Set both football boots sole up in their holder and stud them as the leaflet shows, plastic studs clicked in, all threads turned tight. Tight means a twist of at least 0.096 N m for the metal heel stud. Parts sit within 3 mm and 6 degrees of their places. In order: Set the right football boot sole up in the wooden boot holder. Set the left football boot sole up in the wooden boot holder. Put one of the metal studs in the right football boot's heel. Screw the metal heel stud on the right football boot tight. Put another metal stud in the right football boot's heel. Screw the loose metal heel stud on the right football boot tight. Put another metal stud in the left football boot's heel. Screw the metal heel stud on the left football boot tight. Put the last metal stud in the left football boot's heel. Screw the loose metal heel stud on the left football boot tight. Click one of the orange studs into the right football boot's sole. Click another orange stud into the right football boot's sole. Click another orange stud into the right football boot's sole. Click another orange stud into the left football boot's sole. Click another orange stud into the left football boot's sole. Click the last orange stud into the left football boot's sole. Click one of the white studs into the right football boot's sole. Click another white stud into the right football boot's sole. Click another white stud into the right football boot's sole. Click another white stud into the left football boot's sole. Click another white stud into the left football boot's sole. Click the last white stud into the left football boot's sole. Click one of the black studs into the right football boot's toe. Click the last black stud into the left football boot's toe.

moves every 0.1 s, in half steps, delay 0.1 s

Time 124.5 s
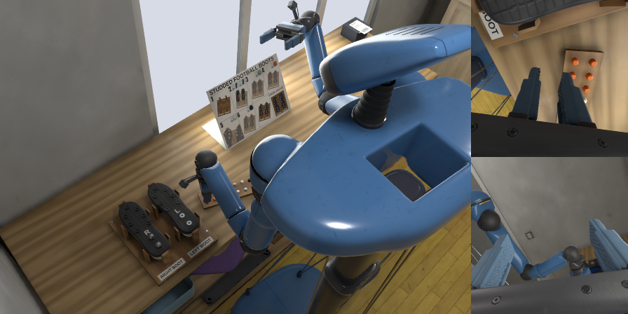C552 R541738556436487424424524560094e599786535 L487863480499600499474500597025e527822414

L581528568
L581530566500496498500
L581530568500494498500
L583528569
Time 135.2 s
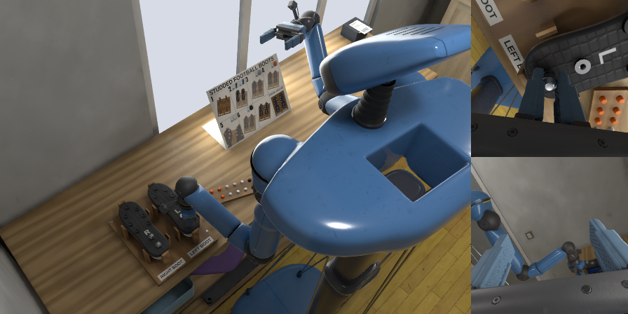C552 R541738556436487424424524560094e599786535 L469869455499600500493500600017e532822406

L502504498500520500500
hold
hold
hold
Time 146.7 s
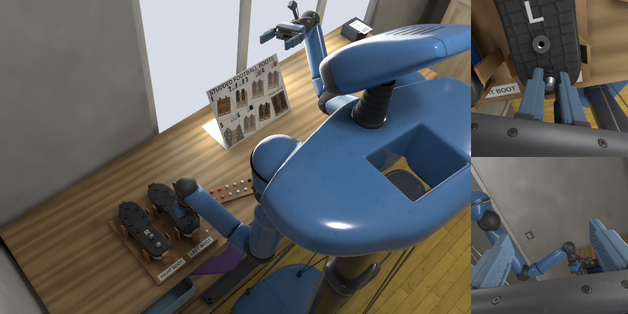C552 R541738556436487424424524560094e599786535 L470869455500600500595500531018e531822406

L500500500502596500500
L500500500502602500500
L500500500500604500500
L500500500500604500500
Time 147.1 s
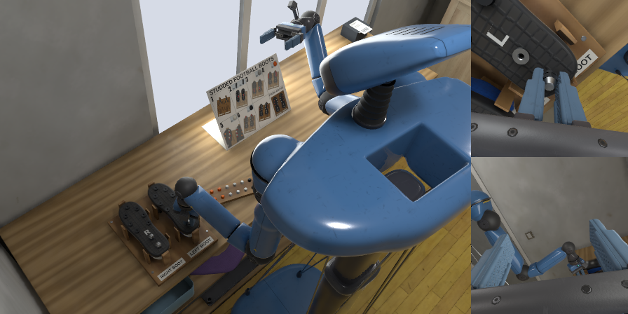C552 R541738556436487424424524560094e599786535 L470869455500600500592500461018e532822406

L500500500500604500500
L500500500500604500500
L500500500500606500500
L500500500500606500500
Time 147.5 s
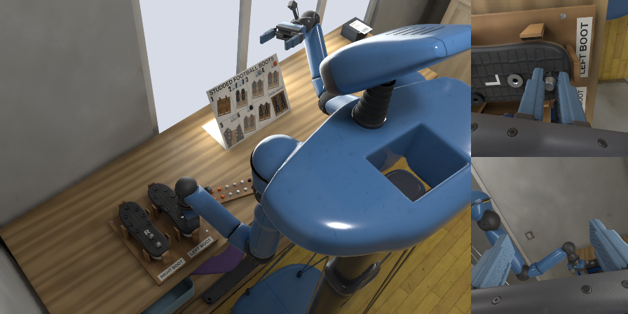C552 R541738556436487424424524560094e599786535 L470869455500600500536500407018e532822406

L500500500500604500500
L500500500500604500500
L500500500500606500500
L500500500500604500500
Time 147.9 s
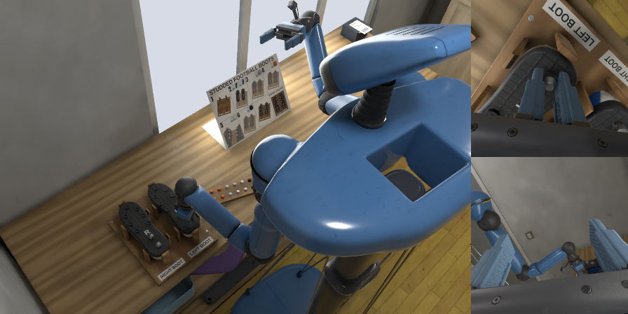C552 R541738556436487424424524560094e599786535 L470869455500600500457500410018e532822406

L500500500500604500500
L500500500500604500500
L500500500500604500500
L500500500500606500500
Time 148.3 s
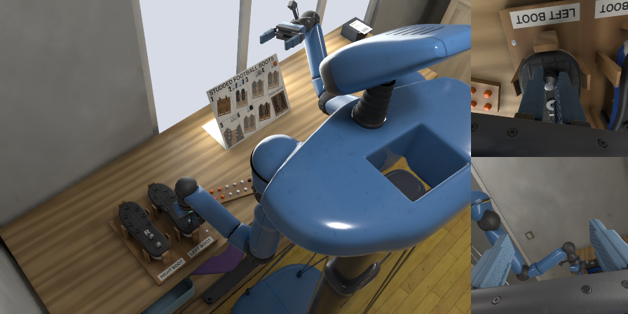C552 R541738556436487424424524560094e599786535 L470869455500600500405500468018e532822406

L500500500500606500500
L500500500500604500500
L500500500500604500500
L500500500500604500500
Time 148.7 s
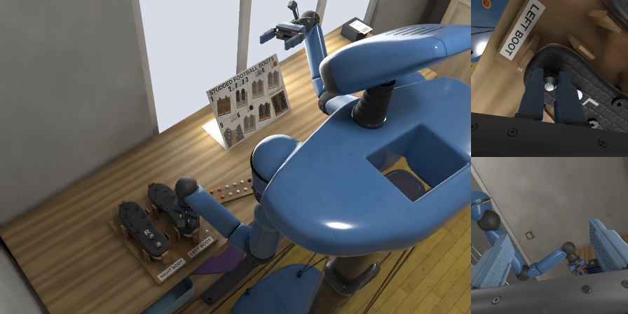C552 R541738556436487424424524560094e599786535 L470869455500600500411500546018e532822406

L500500500500604500500
L500500500500606500500
L500500500500606500500
L500500500500604500500
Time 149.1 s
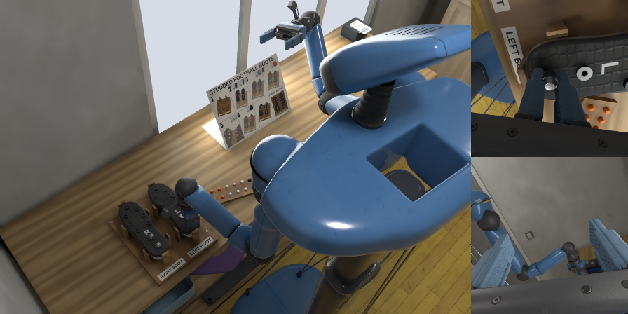C552 R541738556436487424424524560094e599786535 L470869455500600500473500596018e532822406

L500500500500580500500
L500500500500538500500
hold
hold
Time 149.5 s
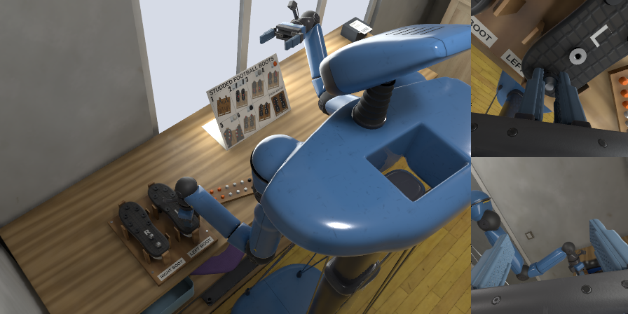C552 R541738556436487424424524560094e599786535 L470869455500600500519500598018e532822406

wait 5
L500500500500500500510
L500500500500500500509
hold
hold
hold
hold
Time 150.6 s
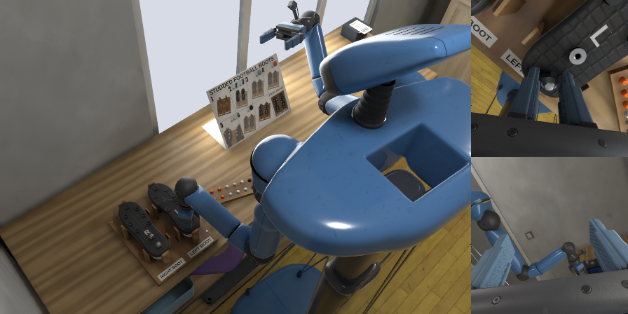C552 R541738556436487424424524560094e599786535 L470869455500600500519500598027e532822406

L500500498500476500500
L500500498500432500500
L500500500500404500500
L500498500500398500500
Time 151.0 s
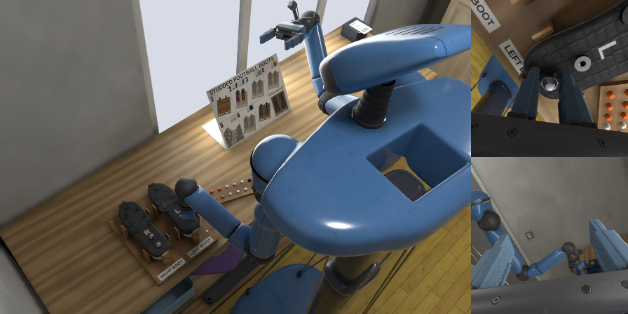C552 R541738556436487424424524560094e599786535 L469869455500600500485500599027e532822405

L500498500500396500500
L500500500500394500500
L500500500500396500500
L500500500500396500500
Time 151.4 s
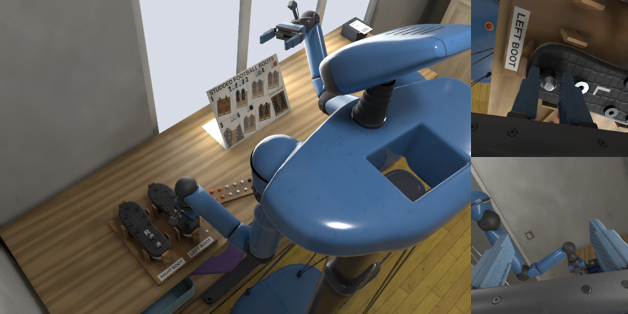C552 R541738556436487424424524560094e599786535 L469869455500600500418500558027e532822406

L500500500500396500500
L500500498500396500500
L500498498500396500500
L502498500500394500500
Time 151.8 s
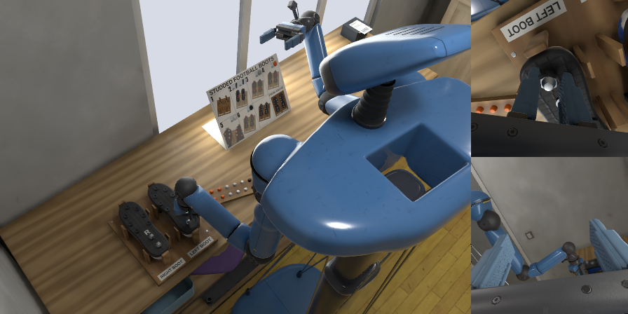C552 R541738556436487424424524560094e599786535 L469869455500600500402500481027e531822406

L502500500500394500500
L500500500500396500500
L500500500500396500500
L500500500500396500500
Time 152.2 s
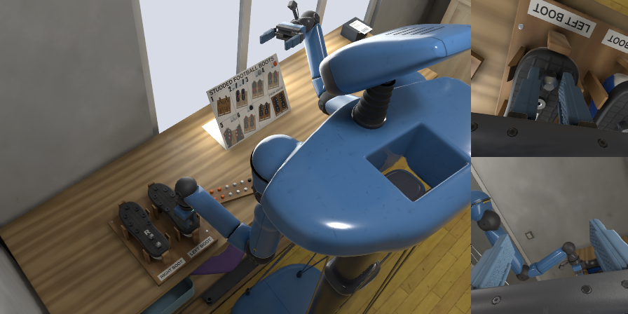C552 R541738556436487424424524560094e599786535 L470869455500600500446500416027e532822406

L500500500500396500500
L500498500500396500500
L500498500500396500500
L500500500500396500500
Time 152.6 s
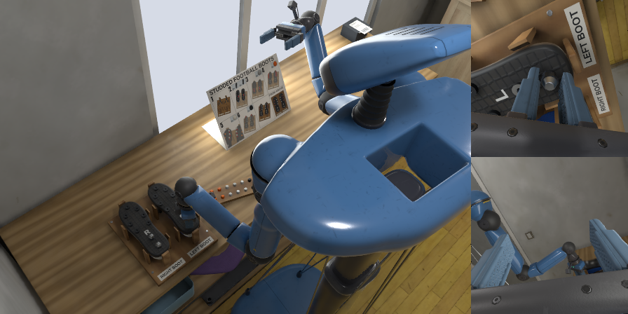C552 R541738556436487424424524560094e599786535 L470869455500600500523500403027e531822406

L500500500500394500500
L500500500500394500500
L500500498500396500500
L500500498500396500500
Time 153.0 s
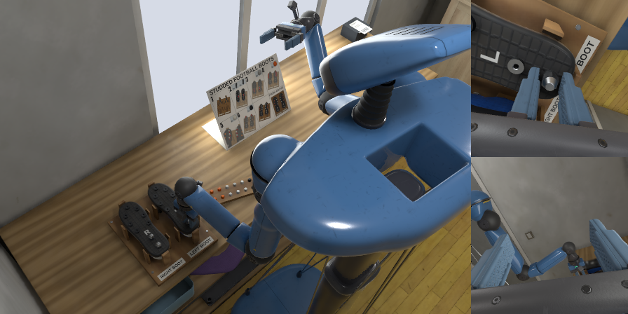C552 R541738556436487424424524560094e599786535 L469869455501600500586500449027e531822406

L500498500500396500500
L500498500500396502500
L500500500500420502500
L500500500500462500500
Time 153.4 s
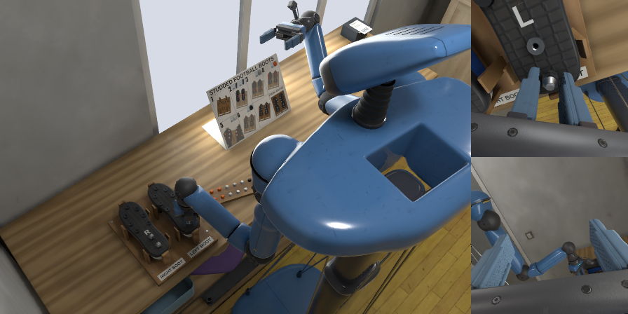C552 R541738556436487424424524560094e599786535 L469869455500600500597500524027e532822406

hold
hold
L502500500500502500486
hold
hold
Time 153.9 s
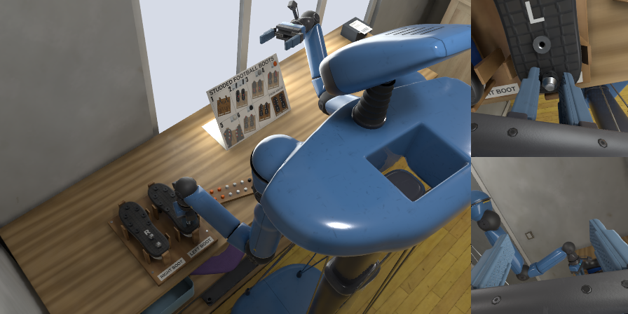C552 R541738556436487424424524560094e599786535 L470869455500600500594500533027e532822406

hold
hold
hold
L500498498500524500500
L500498498500566500500
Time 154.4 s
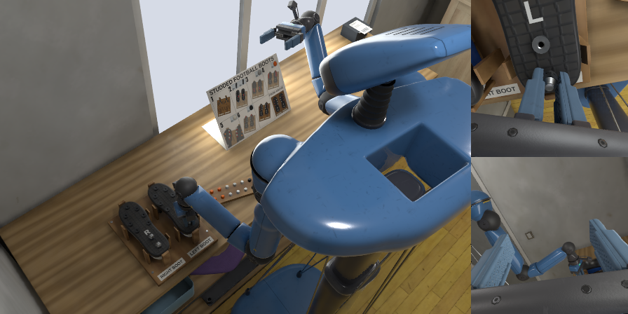C552 R541738556436487424424524560094e599786535 L470869455500600500594500533018e532822406

L500500500500594500500
L500500500500602500500
L500498500500604500500
L500498500500604500500
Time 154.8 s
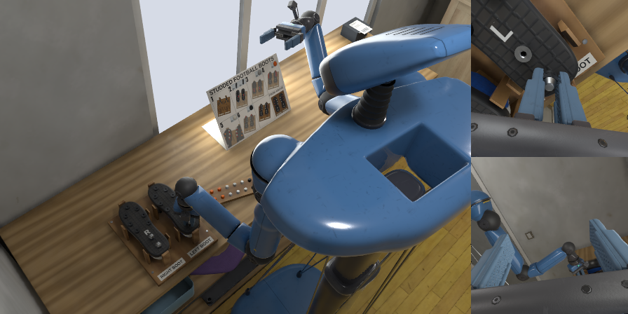C552 R541738556436487424424524560094e599786535 L470869455500600500596500471018e532822405

L500500500500604498500
L500500500500604498500
L500498500500604500500
L500498500500604500500
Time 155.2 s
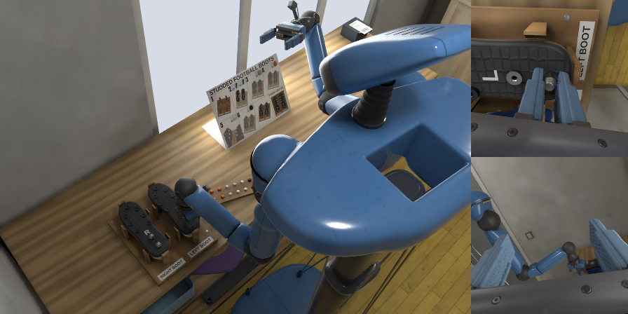C552 R541738556436487424424524560094e599786535 L470869455501600500545500411018e531822406

L500500500500604500500
L500500500500604500500
L500498500500602500500
L500498500500604500500
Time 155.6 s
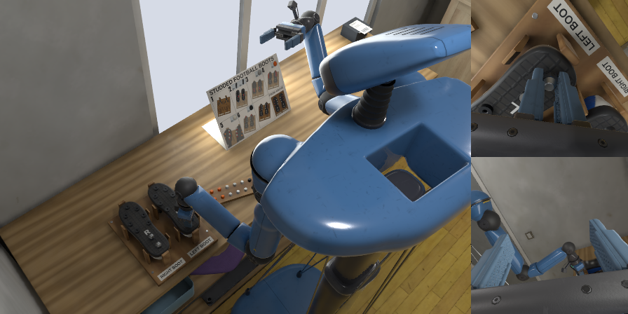C552 R541738556436487424424524560094e599786535 L470869455500600500468500405018e532822406

L500498500500604500500
L500500500500604500500
L500500500500604500500
L500498500500604500500
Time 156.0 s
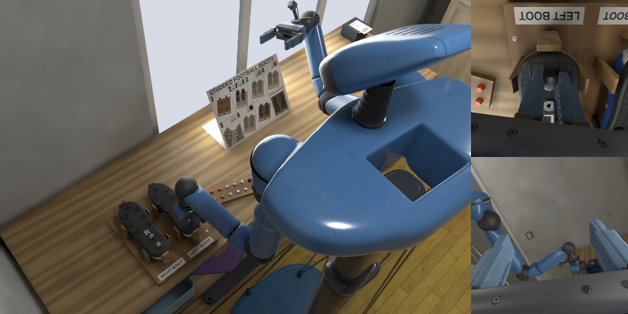C552 R541738556436487424424524560094e599786535 L470869455500600500410500457018e532822406

L500498500500604500500
L500498500500604500500
L500498500500604500500
L500498500500604500500
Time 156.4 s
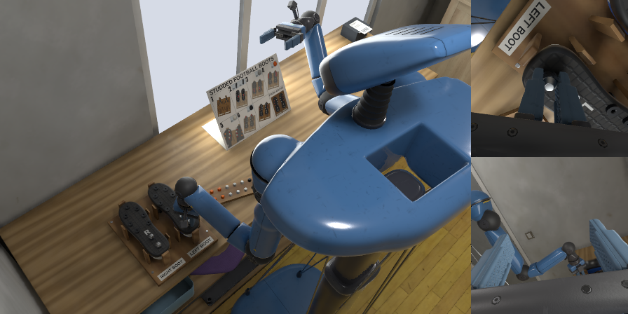C552 R541738556436487424424524560094e599786535 L470869455500600500406500535018e532822406

L500500500500604500500
L500500500500604500500
L500498500500604500500
L500498500500604500500
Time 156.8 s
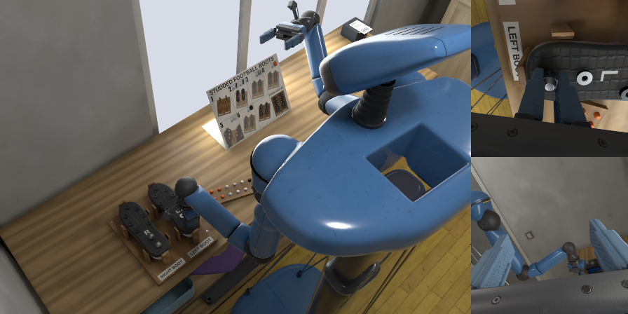C552 R541738556436487424424524560094e599786535 L469869455500600500460500592018e532822406

L502498500500580500500
L502500500502538500500
hold
hold
